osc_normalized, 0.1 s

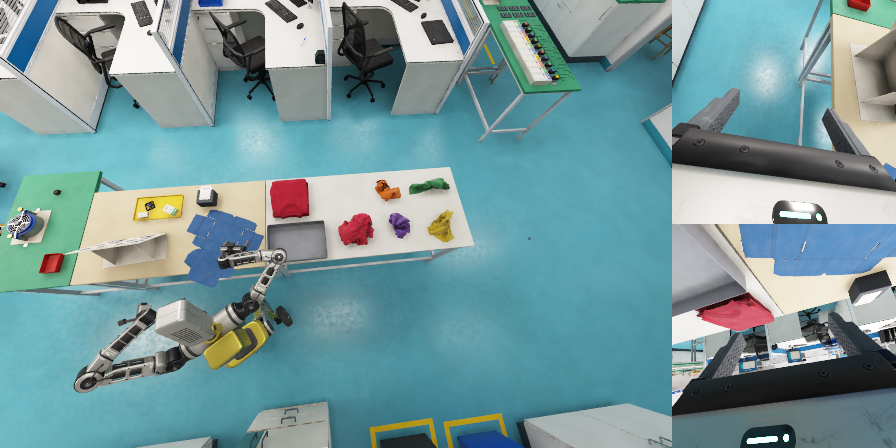R 412 -335 264, 57 -44 -69, 61 79 0, 110. L 347 281 314, 43 61 -67, 82 -58 0, 110. Base. Camera -233 -536 1682, 25 -24 -94, -61 -79 4

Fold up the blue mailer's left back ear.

[0.000, 0.000, 0.000, 0.000, 0.000, 0.000, -1.00, 0.000, 0.000, 0.000, 0.000, 0.000, 0.000, -1.00, 0.118, -0.002, -0.080]
